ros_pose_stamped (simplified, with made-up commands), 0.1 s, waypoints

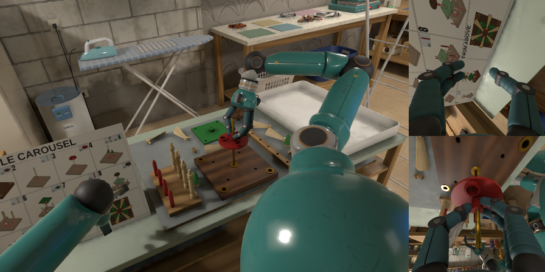R 357 -333 171, 13 45 -88, -96 28 0, 13, tips 0 -16 145, 12 13 147, -12 15 147. L 565 94 122, 59 -26 -77, -72 27 -64, 45, tips 0 32 145, 12 -30 147, -12 -30 147. Base. Camera 37 359 671, 45 -71 -55, -87 -49 -8
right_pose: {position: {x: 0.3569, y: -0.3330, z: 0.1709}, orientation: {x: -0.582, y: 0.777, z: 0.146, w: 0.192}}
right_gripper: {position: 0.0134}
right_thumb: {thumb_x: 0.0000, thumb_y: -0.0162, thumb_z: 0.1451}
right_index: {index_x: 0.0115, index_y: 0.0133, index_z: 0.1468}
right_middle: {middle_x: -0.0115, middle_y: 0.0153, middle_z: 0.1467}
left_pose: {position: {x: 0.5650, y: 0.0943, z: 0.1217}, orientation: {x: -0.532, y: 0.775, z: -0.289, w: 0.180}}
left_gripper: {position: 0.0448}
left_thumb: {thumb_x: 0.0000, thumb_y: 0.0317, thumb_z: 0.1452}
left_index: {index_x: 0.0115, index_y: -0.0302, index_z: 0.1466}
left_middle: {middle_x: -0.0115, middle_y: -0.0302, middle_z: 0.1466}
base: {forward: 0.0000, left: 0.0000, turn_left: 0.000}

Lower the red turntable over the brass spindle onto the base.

right_pose: {position: {x: 0.3571, y: -0.3332, z: 0.1319}, orientation: {x: -0.582, y: 0.777, z: 0.145, w: 0.192}}
right_gripper: {position: 0.0000}
right_thumb: {thumb_x: 0.0000, thumb_y: -0.0099, thumb_z: 0.1429}
right_index: {index_x: 0.0115, index_y: 0.0109, index_z: 0.1462}
right_middle: {middle_x: -0.0115, middle_y: 0.0092, middle_z: 0.1445}
left_pose: {position: {x: 0.5652, y: 0.0945, z: 0.1217}, orientation: {x: -0.532, y: 0.775, z: -0.289, w: 0.181}}
left_gripper: {position: 0.0456}
left_thumb: {thumb_x: 0.0000, thumb_y: 0.0318, thumb_z: 0.1453}
left_index: {index_x: 0.0115, index_y: -0.0310, index_z: 0.1468}
left_middle: {middle_x: -0.0115, middle_y: -0.0310, middle_z: 0.1468}
base: {forward: -0.0005, left: 0.0001, turn_left: 0.000}
